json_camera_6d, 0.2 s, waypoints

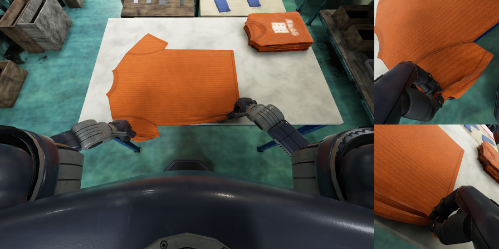R 236 -51 685, 0 36 93, 0 -93 36, 0, tips 17 45 122, 22 59 126, 4 57 126, -12 50 122, -27 53 109. L -260 60 639, 0 59 81, 0 81 -59, 0, tips 16 -45 121, 20 -60 126, 4 -55 124, -12 -52 122, -28 -54 109. Base. Head 0 69. Camera 1452, 0 -36 -93
{"right": {"position": [0.236, -0.051, 0.685], "rotation": [-1.000, 0.000, 0.000, 0.000, -0.933, 0.359], "gripper": 0.000, "thumb": [0.017, 0.045, 0.122], "index": [0.022, 0.059, 0.126], "middle": [0.004, 0.057, 0.126], "ring": [-0.012, 0.050, 0.122], "little": [-0.027, 0.053, 0.109]}, "left": {"position": [-0.260, 0.060, 0.639], "rotation": [1.000, -0.001, 0.001, 0.001, 0.805, -0.593], "gripper": 0.000, "thumb": [0.016, -0.045, 0.121], "index": [0.020, -0.060, 0.126], "middle": [0.004, -0.055, 0.124], "ring": [-0.012, -0.052, 0.122], "little": [-0.028, -0.054, 0.109]}, "base": [0.000, 0.000, 0.000], "head": [0.000, 1.200]}

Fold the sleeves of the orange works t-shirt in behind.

{"right": {"position": [0.236, -0.054, 0.680], "rotation": [-1.000, 0.000, 0.000, 0.000, -0.922, 0.387], "gripper": 0.000, "thumb": [0.018, 0.067, 0.111], "index": [0.020, 0.041, 0.119], "middle": [0.004, 0.048, 0.122], "ring": [-0.012, 0.051, 0.122], "little": [-0.028, 0.053, 0.109]}, "left": {"position": [-0.260, 0.045, 0.622], "rotation": [1.000, -0.001, 0.001, 0.001, 0.807, -0.590], "gripper": 0.000, "thumb": [0.018, -0.064, 0.112], "index": [0.020, -0.042, 0.119], "middle": [0.005, -0.049, 0.122], "ring": [-0.012, -0.052, 0.122], "little": [-0.027, -0.055, 0.109]}, "base": [0.001, -0.001, 0.000], "head": [0.002, 1.197]}
